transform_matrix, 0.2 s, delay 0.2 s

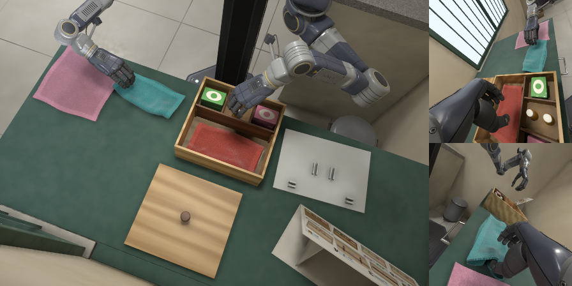R 355 -312 49, 5 36 -93, 14 92 37, 45, tips 15 17 124, 21 77 125, 4 76 125, -13 77 122, -27 80 110. L 389 122 210, -1 0 -100, -62 78 0, 31, tips 15 -24 124, 21 -70 125, 4 -70 125, -12 -70 122, -27 -73 110. Base. Camera 896 139 1130, -36 -6 -93, -32 94 7
right matrix: -0.989 0.139 0.055 0.355 0.149 0.920 0.362 -0.312 0.000 0.366 -0.931 0.049; gripper: 0.045; thumb: 0.015 0.017 0.124; index: 0.021 0.077 0.125; middle: 0.004 0.076 0.125; ring: -0.013 0.077 0.122; little: -0.027 0.080 0.110
left matrix: -0.781 -0.624 -0.005 0.389 -0.624 0.781 -0.003 0.122 0.006 0.001 -1.000 0.210; gripper: 0.031; thumb: 0.015 -0.024 0.124; index: 0.021 -0.070 0.125; middle: 0.004 -0.070 0.125; ring: -0.012 -0.070 0.122; little: -0.027 -0.073 0.110
base: 0.000 0.000 0.000

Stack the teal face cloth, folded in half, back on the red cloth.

right matrix: -0.984 0.172 0.051 0.355 0.179 0.950 0.257 -0.315 -0.004 0.262 -0.965 0.071; gripper: 0.046; thumb: 0.015 0.016 0.124; middle: 0.004 0.077 0.125
left matrix: -0.781 -0.624 -0.005 0.390 -0.624 0.781 -0.003 0.122 0.006 0.001 -1.000 0.210; gripper: 0.032; thumb: 0.015 -0.024 0.125; middle: 0.004 -0.069 0.125; ring: -0.012 -0.071 0.122
